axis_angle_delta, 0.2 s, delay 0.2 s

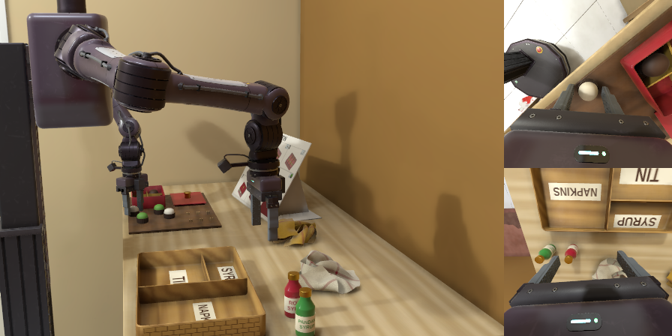R 430 -402 187, 0 0 -100, 0 100 0, 110. L 212 414 31, 0 0 -100, 76 65 0, 52. Base. Camera 58 -1581 573, 28 94 -20, 96 -28 -1

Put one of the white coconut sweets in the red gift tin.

right position: 0.0 0.0 0.0
left position: 0.0 0.0 0.0; rotation: -0.12 0.99 -0.05 0.1; gripper: 4.8
